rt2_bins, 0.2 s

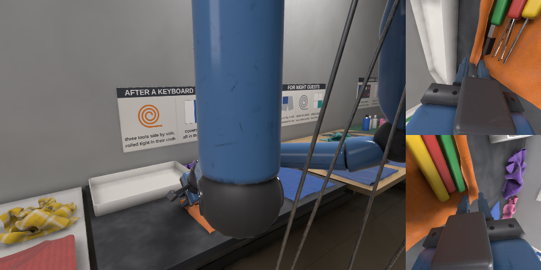R 494 -124 26, 71 0 -71, 71 0 71, 24. L 496 96 28, 71 0 -71, -71 1 -71, 24. Base. Camera -127 381 388, 84 -50 -20, -51 -86 -4

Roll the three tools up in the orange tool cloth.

0 131 129 128 128 128 128 190 127 128 129 128 128 128 190 128 128 128
